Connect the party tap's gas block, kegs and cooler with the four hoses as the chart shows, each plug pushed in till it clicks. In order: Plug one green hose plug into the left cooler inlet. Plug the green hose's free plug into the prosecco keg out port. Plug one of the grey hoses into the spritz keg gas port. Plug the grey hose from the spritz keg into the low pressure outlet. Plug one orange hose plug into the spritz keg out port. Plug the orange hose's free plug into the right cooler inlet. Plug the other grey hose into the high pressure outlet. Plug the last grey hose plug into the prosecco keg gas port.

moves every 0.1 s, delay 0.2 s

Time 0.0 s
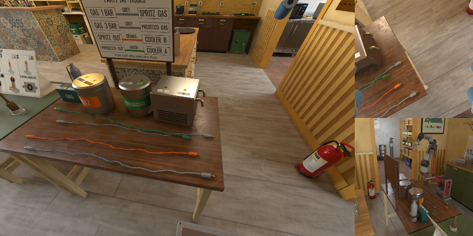C543 R556505304521584550578517440126t518426647i518574647m482574647r482426647e560482184 E511543

hold
B500502501
B500509505
B500519510
B499529515
B499537519
B501545523
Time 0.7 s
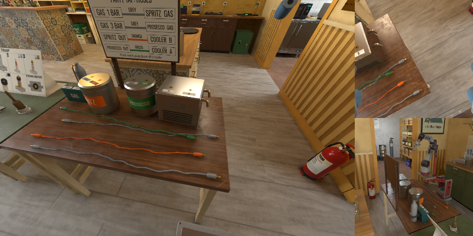C543 R556505304521584551578517440126t518426647i518574647m482574647r482426647e562482184 E511543

B502552527
B502559530
B504564533
B506567535
B507570536
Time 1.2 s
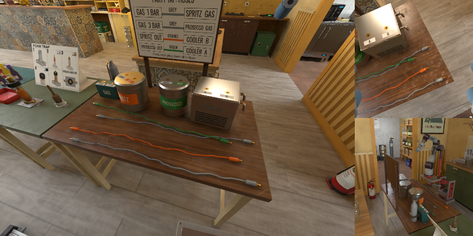C543 R556505304521584550578517440126t518426647i518574647m482574647r482426647e564482182 E511543

B509571537
B512571537
B514569537
B514566535
B515562533
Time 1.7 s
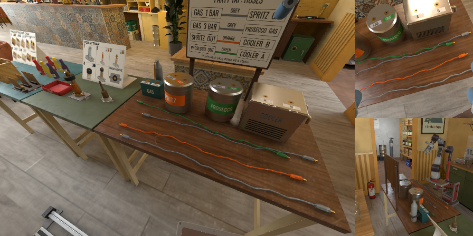C543 R556505304521584550578516440126t518426647i518574647m482574647r482426647e564482182 E511543

B516557530
B515550527
B514543524
B512535520
B510527515
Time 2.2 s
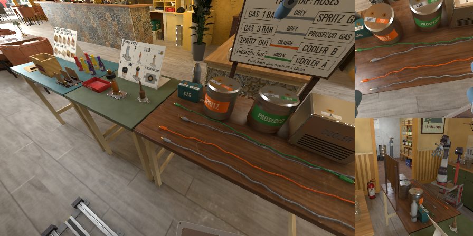C543 R556505304521584550578516440126t518426647i518574647m482574647r482426647e560482184 E511543

B507518510
B503509505
hold
hold
hold
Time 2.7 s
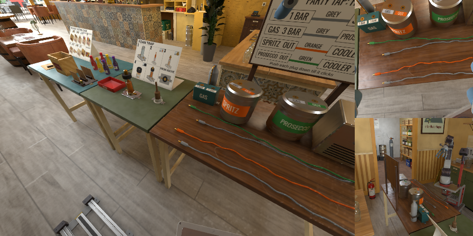C543 R556505304521584550578516440126t518426647i518574647m482574647r482426647e560482184 E511543

hold
hold
E490499
E466497
E432493
E399490
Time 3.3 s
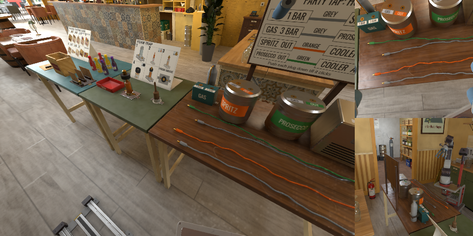C542 R550505308518584552582517445126t518426647i518574647m482574647r482426647e563482188 E507542

E377487
E372487
E385488
E414491
hold
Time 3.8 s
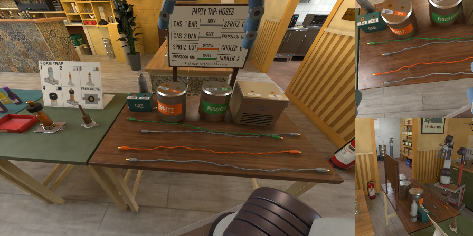C539 R496506322485584553599517502126t518426647i518574647m482574647r482426647e575483231 E472539

hold
hold
hold
hold
hold
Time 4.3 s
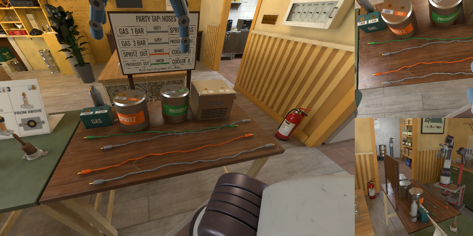C538 R485507320479584550598517514126t518426647i518574647m482574647r482426647e574483240 E465538

hold
R503502503500501499500t500503500i500498500m500498500r500502500
R508504506500501498500t500506500i500494500m500494500r500506500
R514508511500502496500t500509500i500491500m500491500r500509500
R521512516500503494500t500510500i500490500m500490500r500510500
R529518524499504490500t500509500i500489500m500489500r500511500
R537521530499503488500t500507500i500489500m500489500r500511500
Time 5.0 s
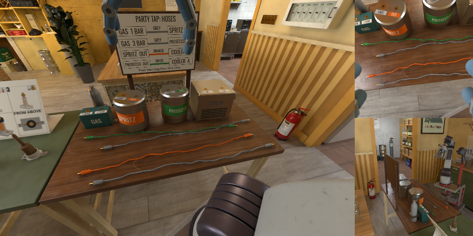C538 R491510325485585551599511511113t518435647i518564647m482564647r482435647e570483235 E465538

R542525535497501486500t500505500i500489500m500489500r500511500
R545527537495499484500t500505500i500489500m500489500r500511500
R545529539493495484500t500506500i500489500m500489500r500511500
R546528539492492485500t500507500i500489500m500489500r500511500
R547529539490489486500t500508500i500489500m500489500r500511500
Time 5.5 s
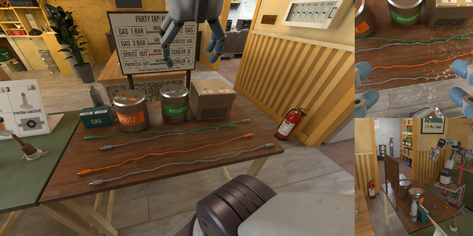C538 R513523342505590544599488512086t518446647i518548647m482548647r482452647e546479228 E465538

R547530540490486486500t500509500i500489500m500489500r500511500
R547530539490482488500t500509500i500495500m500495500r500505500
R547529538490479489500t500509500i500495500m500495500r500505500
R547530538490477491500t500509500i500497500m500497500r500503500
R547531538491476492500t500505500
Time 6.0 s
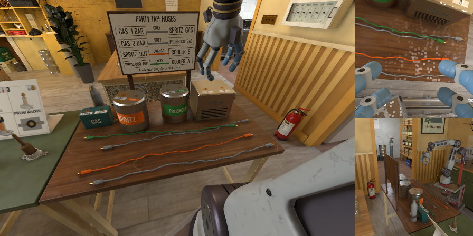C538 R537539362515594530586473542061t518459647i518536647m482536647r482464647e529471249 E465538

R546533537492474493500t500505500
R545536535492473493500t500504499i500494499m500494499r500506499
R543541533492472495500t500509498i500486497m500486497r500514497
R541545530492472496500t500502499i500498499m500498499r500502499
R537549527492473497500t500499500i500504500m500504500r500496500
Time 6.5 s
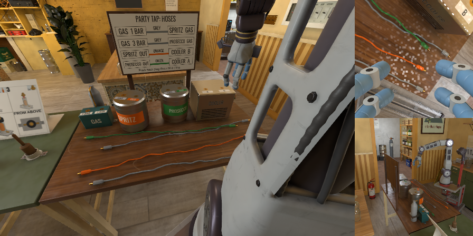C538 R561557380513597521554475580045t518468646i518529646m482529646r482471646e531469279 E465538

R533553523492473498500
R527558519492474499500t500498501i500505501m500505501r500495501
R522560515492475500500
R516559510493478502500
R511556505493481503500
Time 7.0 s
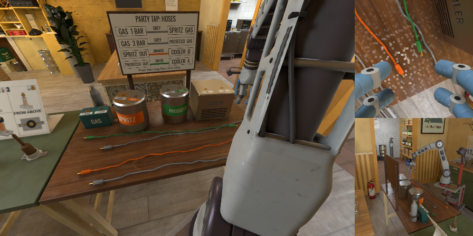C538 R578588391506599509506490599050t518467647i518533647m482533647r482467647e543477307 E465538

R506547503494487502500
R502537502495492502500
R501524500497496501500
R500516500498499501500
hold
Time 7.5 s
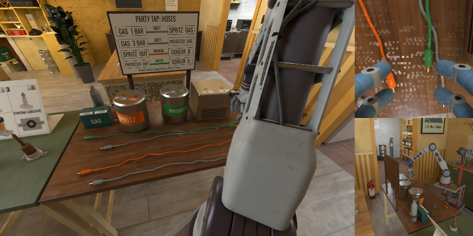C538 R580608392501600501488499599050t518467647i518533647m482533647r482467647e551486323 E465538

R500503500
R500499499500500500500
R500500500
Rt500502500i500498500m500498500r500502500
R501503502t500505500i500495500m500495500r500505500
R504507504t500509500i500491500m500491500r500509500
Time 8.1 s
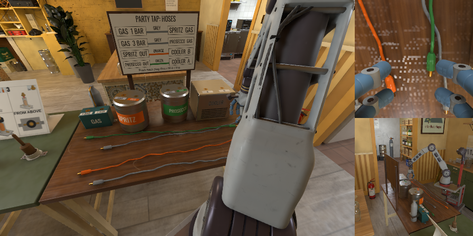C538 R580610392500600500489500599050t518467647i518533647m482533647r482467647e552487324 E465538

R508513507t500511500i500489500m500489500r500511500
R510518510500501500500t500504499i500495499m500495499r500505499
R512521512500502500500t500515495i500478493m500478493r500522493
R513522512500502500500t500502500i500498500m500498500r500502500
R512523512t500502500i500497500m500497500r500503500
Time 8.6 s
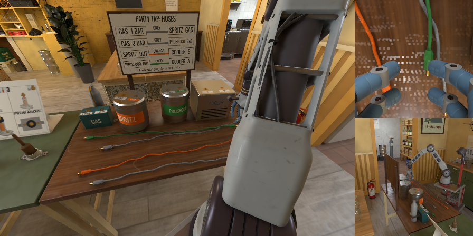C538 R583616395500600500490500599029t518477646i518523646m482523646r482477646e556492330 E465538

R511525511500501500500t500511496i500485494m500485494r500515494
R509525508t500498501i500503501m500503501r500497501
R507524506500501499500i500505502m500505502r500495502
R503519503
R501513501t500497501
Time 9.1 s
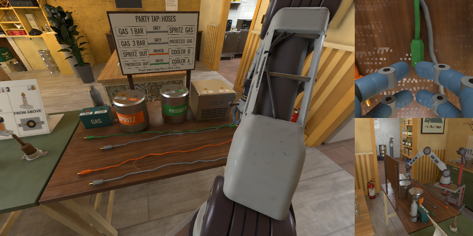C538 R589628401500600500492500600008t518486644i518511643m482511643r482489643e561501339 E465538

R500508498
R500507496
hold
hold
Ri500499501
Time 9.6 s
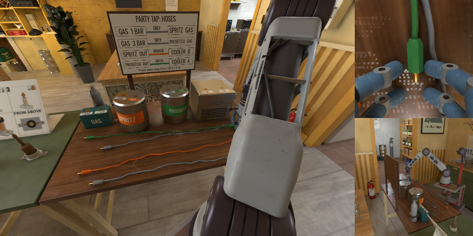C538 R590633401500600500492500600024t518481646i518520646m482519646r482481646e562503340 E465538

hold
Rt500501500m500499500r500501500
R500503498t500504500i500496500m500496500r500504500
R500501498
Rt500504500m500496500r500504500
Ri500495500
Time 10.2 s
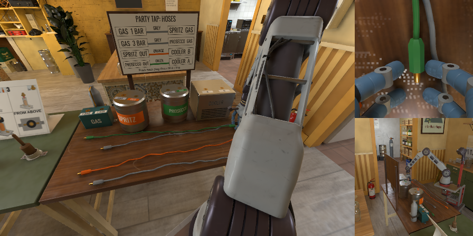C538 R590633400500600500492500600020t518484646i518520647m482516646r482484646e562503340 E465538

R499499497i500495500
R500498495t500511496i500484494m500484494r500516494
R501497491t500518491i500474487m500474487r500526487
R501497488t500516492i500478489m500478489r500521489
R501498486t500513495i500482493m500489495r500511495
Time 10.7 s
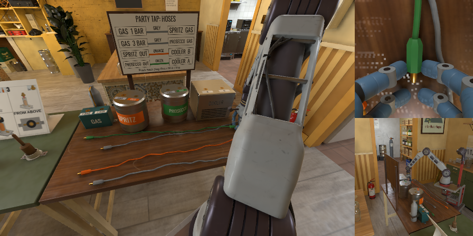C538 R590632398500600500492500600011t518487646i518514646m482506643r482494643e562502339 E465538

R501500487t500510496i500486494m500492497r500507497
R501500490t500509497i500488496m500494498r500506498
R501501493t500507498i500490497m500497499r500503499
Rt500505498i500493498m500499500r500501500
R500501498t500504499i500495499m500501501r500499501
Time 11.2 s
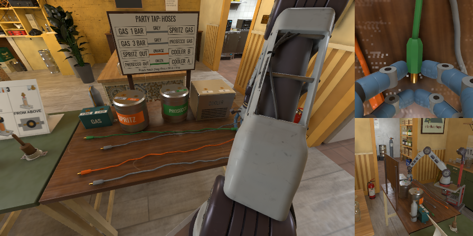C538 R590632392500600500492500600012t518487646i518515646m482506644r482494644e562499336 E465538

Rt500503499i500496499m500502501r500498501
Rt500502499i500497499m500503501r500497501
Rt500501499i500498499
Rt500501500i500499500m500499500r500501500
R500501500t500501500i500499500
Rt500499500i500501500m500499500r500501500
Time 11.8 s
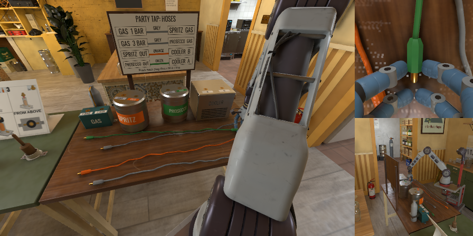C538 R590632392500600500492500600014t518486646i518516647m482509645r482491645e562499335 E465538

Rm500501500r500499500
R498500500t500498500i500501500m500502500r500498500
R495499500t500497500i500503500m500504500r500496500
R490499500500501500500t500494500i500506500m500510501r500490501
R486499500500502501500t500494500m500511501r500489501
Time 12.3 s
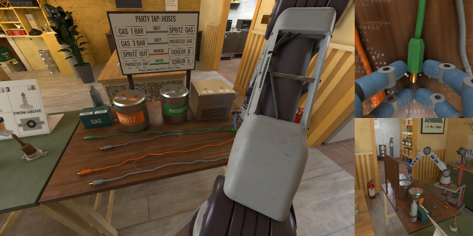C538 R589632392500600500492500600018t518484647i518518647m482510645r482490645e562499336 E465538

R482499500500503501500i500503500m500509501r500491501
R479500500500503500500m500506501r500494501
R480501500500502500500
R484502499
R489503499
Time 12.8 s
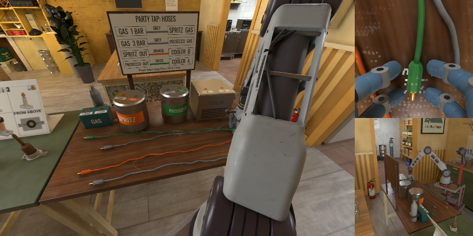C538 R581632392500600499496501600028t518478647i518523647m482521646r482479646e557497336 E465538

R493503500
R497502500
hold
hold
Rt500502500i500498500m500498500r500501500
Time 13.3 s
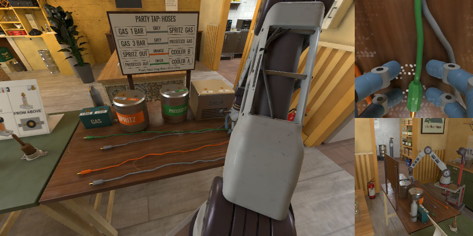C538 R577633392500600500497500600028t518478647i518522647m482522647r482479646e555497336 E465538

Rt500505500i500495500m500495500r500505500
Rt500505500
R500502500500500500500t500505500i500495500m500495500r500505500
Rt500505500i500495500m500495500r500505500
Rt500505500i500495500m500495500r500505500
Rt500505500i500495500m500495500r500505500
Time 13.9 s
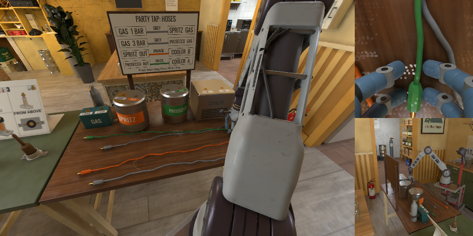C538 R577633392500600500497500600015t518485647i518516647m482516647r482484647e555497336 E465538

Rt500505500i500495500m500499500r500500499
Rt500505500i500495500r500500499
Rt500505500i500494500
R500502499t500505500i500494500
Rt500506499i500493499r500499500
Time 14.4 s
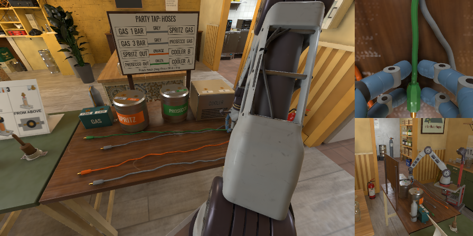C538 R577633392500600500497500600005t518491647i518512647m482515647r482484646e555497336 E465538

Rt500507499i500492499
Rt500504498i500496498m500499499
Rt500516492i500477489m500480491r500519492
Rt500528482i500461474m500463478r500537479
R500501500t500536474i500451461m500455467r500546468
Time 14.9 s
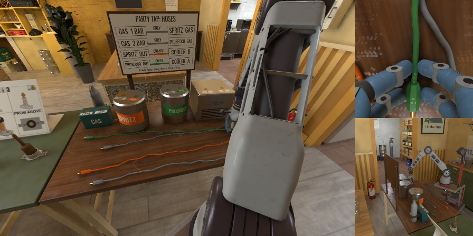C538 R577633392499600500497500600003t518493648i518511648m482513646r482485646e555497336 E465538

R499496501
R498489501502500500500i500452462
R498478503504503502500
R497468504505508505500
R496459506507512511500
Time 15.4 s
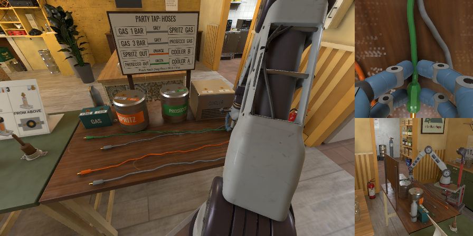C538 R576628392499600503498497600001t518493647i518511647m482512645r482487645e554494333 E465538

R495453508509516516500
R495452509510517520500
R494454509511517522500
R493457510512517523500
R492460510513516524500
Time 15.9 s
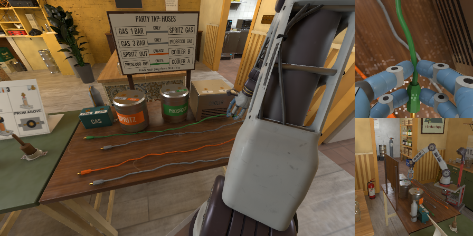C538 R573605397474594521528486595002t518493647i518511647m482512645r482487645e555485319 E465538

R491464510513514525500
R491466510514513525500
R488469511514513525500
R486470512515513525500
R483473514515512525500
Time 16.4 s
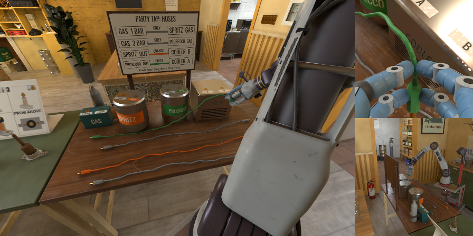C538 R567585403448568552558484580001t518493647i518511647m482512645r482487645e558482311 E465538

R481475516516512525500
R476478520517511524500
R472479524517511523500
R468484531517511521500
R466490536516510519500
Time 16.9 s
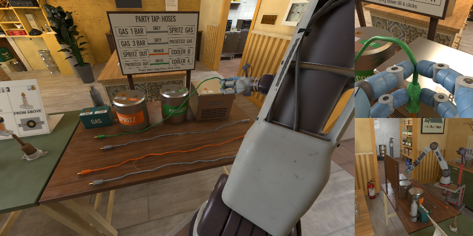C538 R554570415442520579580495560001t518493647i518511647m482512645r482487645e558483314 E465538

R469499535512507514500
R476504530508503508500
R484506521
R490505513502499501500
R496502506
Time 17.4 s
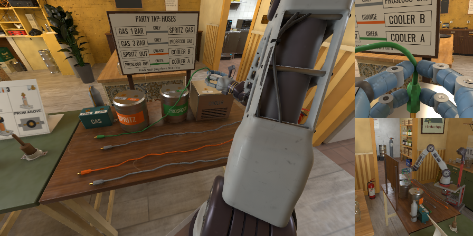C538 R542569430447498585585500553001t518493647i518511647m482512645r482487645e555491328 E465538

hold
R500500500
hold
hold
hold
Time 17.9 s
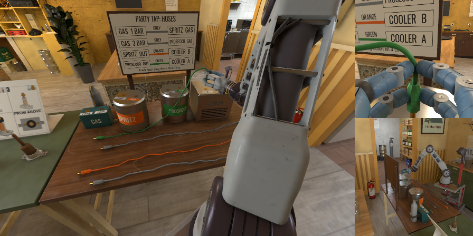C538 R541569431446498584584500554001t518493647i518511647m482512645r482487645e554492330 E465538

hold
R500501500
R501503499501500500500
R502506498502500499500
R502509496503500498500
